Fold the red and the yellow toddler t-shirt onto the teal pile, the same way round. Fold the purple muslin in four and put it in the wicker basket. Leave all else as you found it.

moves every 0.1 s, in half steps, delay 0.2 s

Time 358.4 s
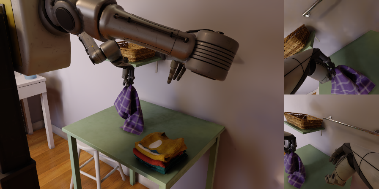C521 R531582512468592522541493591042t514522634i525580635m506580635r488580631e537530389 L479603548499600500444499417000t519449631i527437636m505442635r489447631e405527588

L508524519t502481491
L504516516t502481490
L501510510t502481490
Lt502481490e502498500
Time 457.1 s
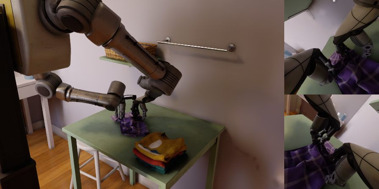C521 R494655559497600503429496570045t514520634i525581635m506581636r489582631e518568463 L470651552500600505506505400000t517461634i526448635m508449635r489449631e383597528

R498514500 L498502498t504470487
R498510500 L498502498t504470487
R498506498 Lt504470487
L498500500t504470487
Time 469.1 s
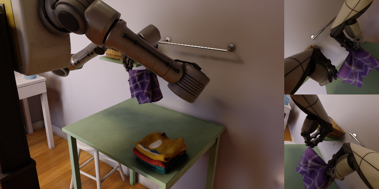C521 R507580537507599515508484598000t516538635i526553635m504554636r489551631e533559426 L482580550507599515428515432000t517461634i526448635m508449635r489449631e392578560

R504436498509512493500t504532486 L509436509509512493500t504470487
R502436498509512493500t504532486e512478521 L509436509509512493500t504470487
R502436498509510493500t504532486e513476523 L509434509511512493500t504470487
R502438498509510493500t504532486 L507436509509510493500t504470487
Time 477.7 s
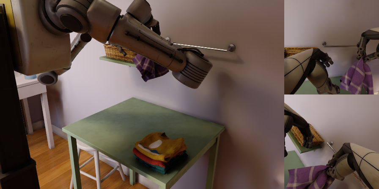C521 R510547537523593528528466590000t516538635i526553635m504553636r489551631e537551437 L482557552563573474446518418070t512492634i525406635m506407635r489406632e375589550

Rt504532486 L482500466489474493500e503510475
Rt504532486 L486502465491476493500e503504488
Rt504532486 L488502467493480493500e504502496
Rt504532486 L493502473495486494500e507504491
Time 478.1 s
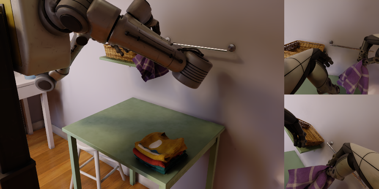C521 R510547537523593528528466590000t516538635i526553635m504553636r489551631e537551437 L478557546570568480462512408070t512492634i525406635m506407635r489406632e376593542

Rt504532486 L496502480496490496500e508506485
Rt504532486 Le505504489
Rt504532486
Rt504532486
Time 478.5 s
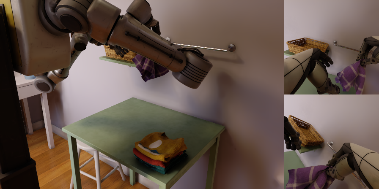C521 R510547537523593528528466590000t516538635i526553635m504553636r489551631e537551437 L477557540576564487476509403070t512492634i525406635m506407635r489406632e377594539

Rt504532486
Rt504532486
Rt504532486 L496500500
Rt504532486 L496504504
Rt504532486 L497512510
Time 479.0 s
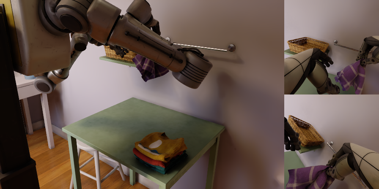C521 R510547537523593528528466590000t516538635i526553635m504553636r489551631e537551437 L477557540576564487477509403070t512492634i525406635m506407635r489406632e377595538

Rt504532486 L498516514
Rt504532486 L498518516
Rt504532486 L498520518
Rt504532486 L498518516
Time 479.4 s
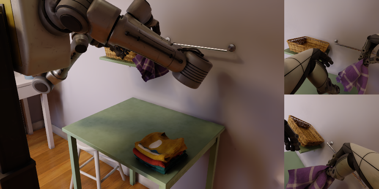C521 R510547537523593528528466590000t516538635i526553635m504553636r489551631e537551437 L477560542576564487476509403070t512492634i525406635m506407635r489406632e375595539

Rt504532486 L499514512
Rt504532486 L499510510
Rt504532486 L497508508
Rt504532486 L496504504
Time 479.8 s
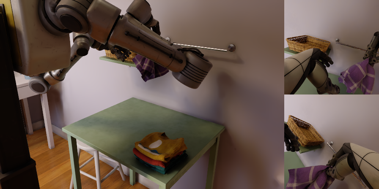C521 R510547537523593528528466590000t516538635i526553635m504553636r489551631e537551437 L477564545576564487476509403070t512492634i525406635m506407635r489406632e370595539

Rt504532486 Le499496508
Rt504532486
Rt504532486
Rt504532486
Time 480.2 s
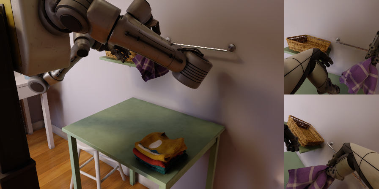C521 R510547537523593528528466590000t516538635i526553635m504553636r489551631e537551437 L477565547576564487477509403070t512492634i525406635m506407635r489406632e369595540

Rt504532486 Lt500501500i500501500
R500502502500504500500t504532486 L498500498500498498500t500497500i500505500m500504500r500503500
R507508505500508500500t504532486 L496502498t501494500i500508500m500507500r500507500
R515516512500514500500t504532486 L496506496498498496500t502491500i500510500m500510500r500510500
R522522516500520498500t504532486 L496508496497496494500t502490500i500511500m500511500r500511500
R524524517500524498500t504532486 L496510496497496492500t502490500i500505500m500505500r500505500
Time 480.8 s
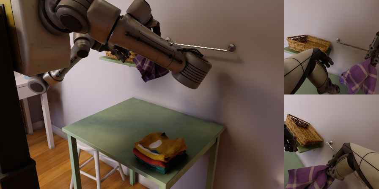C521 R511548537523593528530466589000t516538635i526553635m504553636r489551631e537552437 L477565547577563488477509403066t512491634i525409635m506409635r489407632e368595539

R524522519500524500500t504532486 L496510496497496492500t501497500i500504500m500505500r500505500
R522522518500524500500t504532486 L496510498495496492500t500497500i500502500r500504500
R522522516500524498500t504532486 L496512498495496492500t500499500i500501500m500501500
R520520514500524498500t504532486 L496512496497496492500t501492499i500504500m500502500
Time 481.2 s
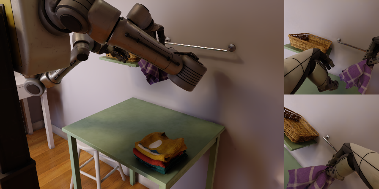C521 R516553541527593524542466584000t516538635i526553635m504553636r489551631e534555442 L477567546579560488480508402043t514479634i525420635m506419635r489418632e365597535

R518518514500524500500t504532486 L496512496497496492500t500499500i500501500m500501500
R515518512500524500500t504532486e489506527 L500514498495494492500t500497500i500501500
R515518512500524498500t504532486 L502518498497492492500t500501500i500499500
R515518512500524498500t504532486 L510520497497492490500t500501500
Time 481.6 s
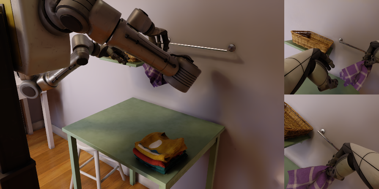C521 R522558544531593518557467575000t516538635i526553635m504553636r489551631e531558448 L477570546583555489483506402036t514475634i525423635m506422635r489422632e362599531

R515520512500524500500t504532486 L520524496497492490500e499506476
R515518512500524500500t504532486 L528526495497492488500e507502489
R513516511500522498500t504532486 L534528494497492488500e511500505
R509514509500522498500t504532486 L536526496497492488500e518496516
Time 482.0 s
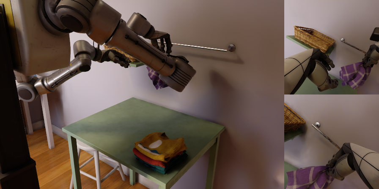C521 R526563547533594512571467563000t516538635i526552635m504553636r489551631e528560453 L480574546587549493490504401037t514476634i525423635m506423635r489422632e360600525

R507508507500522500500t504532486 L534520496497492490500e523494522
R503506506500516500500t504532486 L536518498497492490500e528496513
R502504504500510500500t504532486 L540518498497494490500e532498496
R500502502500506500500t504532486 L540514498497494492500e535500488
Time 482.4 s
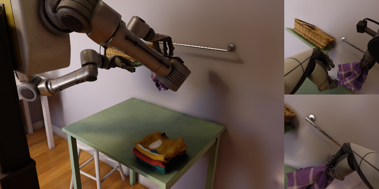C521 R529566549535593506580467550000t516538635i526552635m504553636r489551631e524562459 L488580545591541498496502400037t514476634i525423635m506423635r489422632e364600527

R500500500500506500500t504532486 L536510498499496494500
Rt504532486 L528508497499496494500
R498498500500502498500t504532486 L520504500
Rt504532486 L510500499500498498500
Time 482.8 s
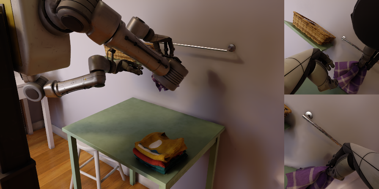C521 R530567550535594504583467545000t516538635i526552635m504553636r489551631e523562462 L497583545593536501501500400037t514476634i525423635m506423635r489422632e370600525

Rt504532486
Rt504532486
Rt504532486
Rt504532486
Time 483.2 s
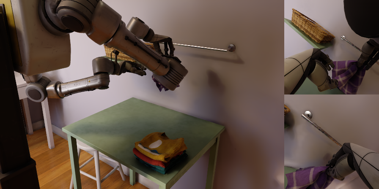C521 R530567550536593503583466544000t516538635i526552635m504553636r489551631e523562462 L500584545594534502502500400037t514476634i525423635m506423635r489422632e373600523

Rt504532486
Rt504532486
Rt504532486 Li500499500m500499500r500499500
Rt504532486 L502500498t499503500i500496500m500496500r500496500
Rt504532486 L508500497
Rt504532486 L517502494
Rt504532486 L523504493
Rt504532486 L527506493
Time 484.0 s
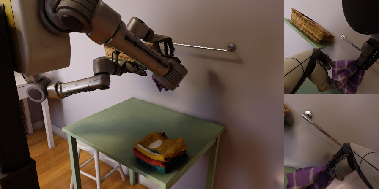C521 R530567550536593503583466544000t516538635i526552635m504553636r489551631e523562462 L501584545594534502502500400043t514479634i525419635m506419635r489418632e374600523

Rt504532486 L528508495
Rt504532486 L528508495e529494505
Rt504532486 L528506497e527492507
Rt504532486 L528506499e527492503
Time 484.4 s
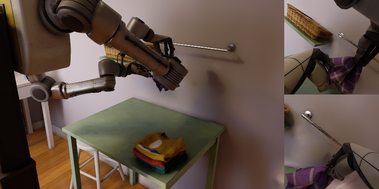C521 R530567550536593503583466544000t516538635i526552635m504553636r489551631e523562462 L508586544594534502503500400044t514479634i525419635m506419635r489418632e379599522

Rt504532486 L528508499e526492501
Rt504532486 L524508499e525494503
Rt504532486 L520506502
Rt504532486 L514504502
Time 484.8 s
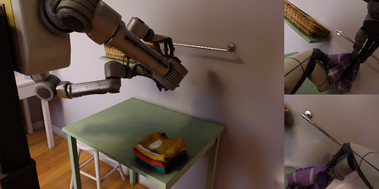C521 R530567550536593503583466544000t516538635i526552635m504553636r489551631e523562462 L514588543594534502502500400044t514479634i525419635m506419635r489418632e385598522

Rt504532486 L510502501
Rt504532486 L504502500
Rt504532486 L500498500
Rt504532486
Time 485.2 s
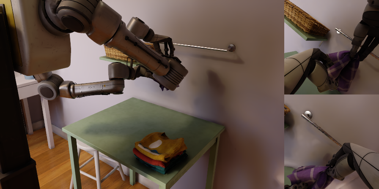C521 R530567550536593503583466544000t516538635i526552635m504553636r489551631e523562462 L518589544594534502502500400044t514479634i525419635m506419635r489418632e388597522

Rt504532486
Rt504532486
Rt504532486 Lt500498500m500501500r500501500
Rt504532486 Lt501495500i500504500m500504500r500505500
Rt504532486 Lt501494500m500505500r500506500
Rt504532486 Li500504500m500505500r500506500
Rt504532486 L498498500t501496500i500504500m500505500r500506500
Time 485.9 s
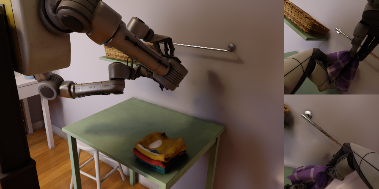C521 R530567550536593503583466544000t516538635i526552635m504553636r489551631e523562462 L518589544594534502502500400041t514477634i525420635m506420635r489420632e388597522

Rt504532486 Lt501497500i500504500m500505500r500506500
Rt504532486 Lt501497500i500504500m500505500r500506500
Rt504532486 Lt501496500i500504500m500505500r500506500
Rt504532486 L496498500i500504500m500505500r500506500
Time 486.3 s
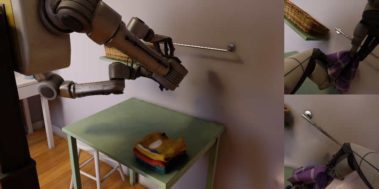C521 R530567550536593503583466544000t516538635i526552635m504553636r489551631e523562462 L518589544594534502502500400029t515472634i525425635m506427635r489428632e388597522

Rt504532486 Lt501496500i500504500m500505500r500506500
Rt504532486 Lt501496500i500504500m500505500r500506500
Rt504532486 Li500504500m500505500r500506500
Rt504532486 Lt501496500i500505500m500505500r500506499
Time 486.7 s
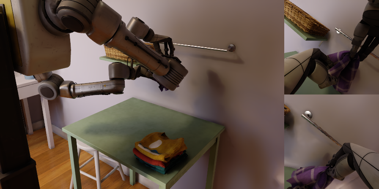C521 R530567550536593503583466544000t516538635i526552635m504553636r489551631e523562462 L518589544594534502502500400018t516467634i525431635m506434635r489436632e388597522

Rt504532486 Lt501496500i500505500m500505500r500506499
Rt504532486 Lt501496500i500505500m500505500r500506500
Rt504532486 Lt501496500i500505500m500505500
Rt504532486 Lt501496500i500505500m500505500r500504500
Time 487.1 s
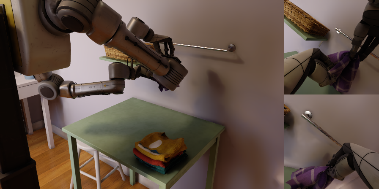C521 R530567550536593503583466544000t516538635i526552635m504553636r489551631e523562462 L518589544594534502502500400009t516463634i525436635m506440636r489443631e388597522

Rt504532486 Lt501496500i500505500m500505500
Rt504532486 Lt501496501i500505500m500505500
Rt504532486 Lt501495500i500506499
Rt504532486 Lt501493500i500507499
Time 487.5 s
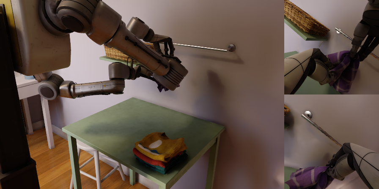C521 R530567550536593503583466544000t516538635i526552635m504553636r489551631e523562462 L518589544594534502502500400000t517459635i525442636m506446636r489449631e388597522

Rt504532486 Lt501488496i498507498m500505497
Rt504532486 Lt503476491i496513495m500509495
Rt504532486 Lt504466484i495519492m499512493
Rt504532486 Lt505464483i495519491
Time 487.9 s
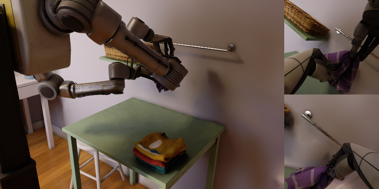C521 R530567550536593503583466544000t516538635i526552635m504553636r489551631e523562462 L518589544594534502502500400000t517459636i526444636m507446637r489449631e388597522

Rt504532486 Lt505464484
Rt504532486 Lt504465484
Rt504532486 L498498500t504466485i494518492
Rt504532486 L496498502t504467484
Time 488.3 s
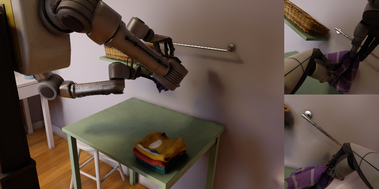C521 R530567550536593503583466544000t516538635i526552635m504553636r489551631e523562462 L518589544594534502502500400000t517457635i527446636m506446637r489449631e388597522

Rt504532486 Lt504467485
Rt504532486 Lt504467484i496520491
Rt504532486 L498500500t504467485
Rt504532486 L498500502t504467485
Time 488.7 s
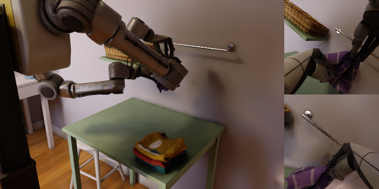C521 R530567550536593503583466544000t516538635i526552635m504553636r489551631e523562462 L518589545594534502502500400000t517456635i524444636m506446637r489449631e388597522

Rt504532486 Lt504467484
Rt504532486 L496498502t504467484
Rt504532486 Lt504467484
Rt504532486 Lt504467484
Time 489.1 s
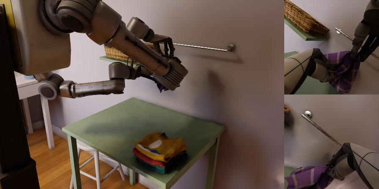C521 R530567550536593503583466544000t516538635i526552635m504553636r489551631e523562462 L518589545594534502502500400000t517456635i525444636m506446637r489449631e388597523

Rt504532486 Lt504467484
Rt504532486 Lt504467484
Rt504532486 Lt504467484
Rt504532486 Lt504467484
Rt504532486 Lt504467484
Rt504532486 Lt504467484
Rt504532486 Lt504467484
R496498498504498502500t504532486 L496498498500502500500t504467484
R497498494507494505500t504532486 L496498496500504500500t504467484
R497498490511488507500t504532486 L494496497500508502500t504467484
R498498486513484511500t504532486 L492496497500510504500t504467484
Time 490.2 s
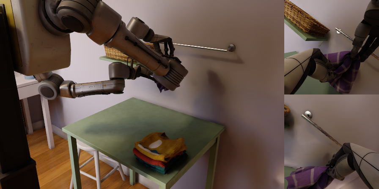C521 R530567550536593504583466544000t516538635i526552635m504553636r489551631e523562462 L518589545594534502502500400000t517456635i525444636m506446637r489449631e388597523

R496498486515482512500t504532486 L492496497500512504500t504467484
R498498486517480512500t504532486 L492494499500512504500t504467484
R499500488517480510500t504532486 L490494501500512504500t504467484
R499500488515480510500t504532486e511504438 L490494501500514504500t504468484
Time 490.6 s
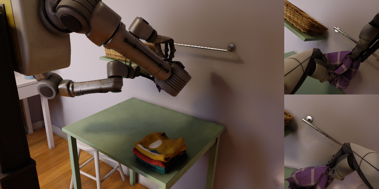C521 R530567548528595516580468550000t516538635i526552635m504553636r489551631e525565452 L517589544593537495495500400000t517456635i525444636m506446637r489449631e386597526

R501500488515480512500t504532486e512500440 L490494503501514506500t504468484
R501500488513480513500t504532486 L490490503503514510500t504468485
R501500490511482513500t504532486 L488488503506514513500t504467485
R503500490509482513500t504532486 L487484507508514517500t504468485e501474560
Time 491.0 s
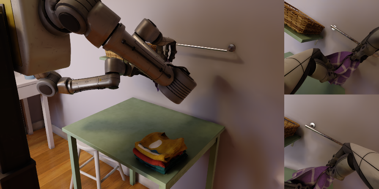C521 R530568546516594530575468558000t516538635i526552635m504553636r489551631e527566439 L515588544591540487485500401000t517456635i525444636m506446637r489449631e383596532

R503502490507482513500t504532486 L485482510510516519500t504468485
R503502490507480513500t504532486 L483478512510518521500t504468485
R501502492507480513500t504532486 L481476510510518521500t504468485
R501502492506482513500t504532486 L483474510510516521500t504468485
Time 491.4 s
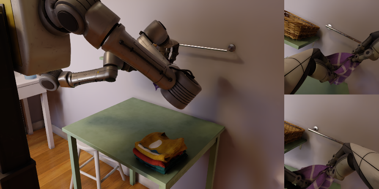C521 R530568545504593537570471565000t516538635i526552635m504553636r489551631e528566429 L514586545585549481476503403000t517456635i525444636m506446637r489449631e383591543

R499504492505484511500t504532486 L485474512512514519500t504468485
R497504494503486512500t504532486 L485474512516512518500t504468485
R495504494503488512500t504532486 L485472510518512518500t504468485e516458553
R498504496503488512500t504532486 L487470507518512518500t504468485e520454552
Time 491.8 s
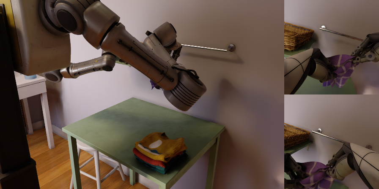C521 R530569543488590541562474574000t516538635i526552635m504553636r489551631e529563421 L510582547572565475463506407000t517456635i525444636m506446637r489449631e384584555

R498506496503488512500t504532486 L489470507518512518500t504468485
R498504496503490512500t504532486 L489470507518510518500t504468485
R495504494501490510500t504532486 L490470505520510518500t504468485
R495504494501492508500t504532486 L492470503520512518500t504468485
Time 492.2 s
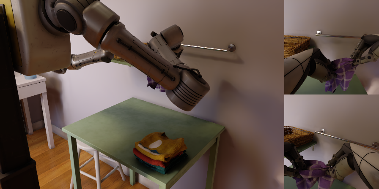C521 R530571542476588542557478579000t516538635i526552635m504553636r489551631e531561416 L507577549561577479454513412000t517455635i525444636m506446637r489449631e387576565

R496504496503492508500t504532486 L492472503520512516500t504468485
R496506498503494508500t504532486 L494474503520510514500t504468485
R494506499501494506500t504532486 L494476501519510512500t504468485
R494504499501494506500t504532486 L496478500517510512500t504468485e519462522
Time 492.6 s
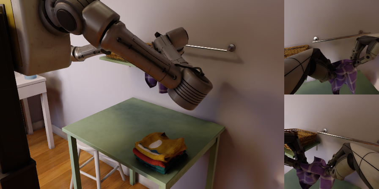C521 R529572541468585541553480582000t516538635i526552635m504553636r489551631e531559414 L505572551549586487445519419000t518455635i525444636m506446637r489449631e392567572

R494502501t504532486 L496484500513508509500t504468485e514468519
R496502500500498502500t504532486 L496488500509504507500t504468485
Rt504532486 L496492500504502504500t504468485
Rt504532486 Lt504468485
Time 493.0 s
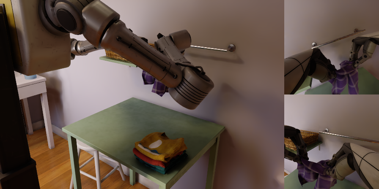C521 R528573541462583541551482584000t516538635i526553635m504553636r489551631e532558413 L505568551541591495438524425000t518455635i526444636m506446637r489449631e396560576

R498498498500500500500t504532486 Lt504468485
Rt504532486 Lt504468485
Rt504532486 Lt504468485
Rt504532486 Lt504468485
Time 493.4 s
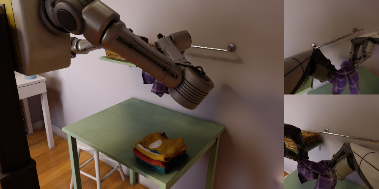C521 R528573542461583541551482584000t516538635i526553635m504553636r489551631e532558413 L505567551539592497437524427000t518455635i526444636m506446637r489449631e397559577

Rt504532486 Lt504468485
Rt504532486 Lt504468485
Rt504532486 Lt504468485
Rt504532486 Lt504468485
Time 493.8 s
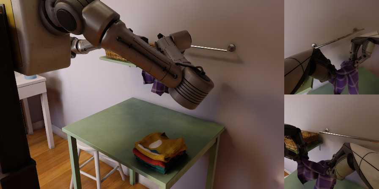C521 R528573542461583541551482584000t516538635i526553635m504553636r489551631e532558413 L505567551539592497437524427000t518455635i526444636m506446637r489449631e397559577

Rt504532486 Lt504468485
Rt504532486 Lt504468485
Rt504532486 Lt504468485
Rt504532486 Lt504468485
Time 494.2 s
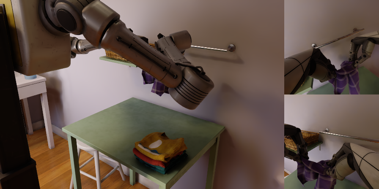C521 R528573542461583541551482584000t516538635i526553635m504553636r489551631e532558413 L505567551539592497437524427000t518455635i526444636m506446637r489449631e397559577

Rt504532486 Lt504468485
Rt504532486 Lt504468485
Rt504532486 Lt504468485
Rt504532486 Lt504468485
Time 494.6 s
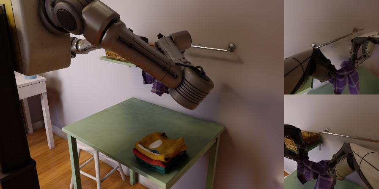C521 R528573542461583541551482584000t516538635i526553635m504553636r489551631e532558413 L505567551539592497437524427000t518455635i526444636m506446637r489449631e397559577

Rt504532486 Lt504468485
Rt504532486 Lt504468485
Rt504532486 Lt504468485
Rt504532486 Lt504468485
Rt504532486 Lt504468485
Rt504532486 Lt504468485
Rt504532486 Lt504468485
Rt502520492i497494497m501498497r499509502 Lt504468485
Rt498494499i501518502m502520501r499530504 Lt504468485
Rt495472500i501538501m502534501r500539501 Lt504468485
Rt494465501i500532500m501535500r501526498 Lt504468485
Rt496476500i498518499m500520499 Lt504468485
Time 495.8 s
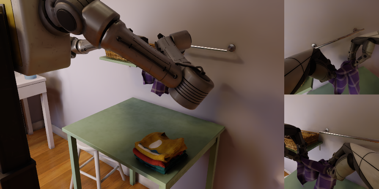C521 R528573541461583541551482584009t517538633i526562637m506564636r488571635e532558413 L505567551539592497437524426000t518455635i526444636m506446637r489449631e397559577

Ri499509498m500510498r500507498 Lt504468485
Rm500504499 Lt504468485
Lt504468485
Ri500501500r500501500 Lt504468485
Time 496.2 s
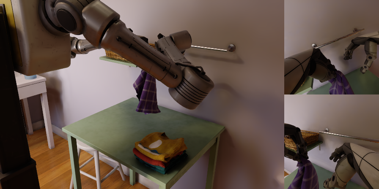C521 R528573541461583541551482584067t512508634i525590636m506592636r489590632e532558413 L505567551539592497437524426000t518455635i526444636m506446637r489449631e397559577

Lt504468485
Lt504468485
Lt504468485
Lt504468485
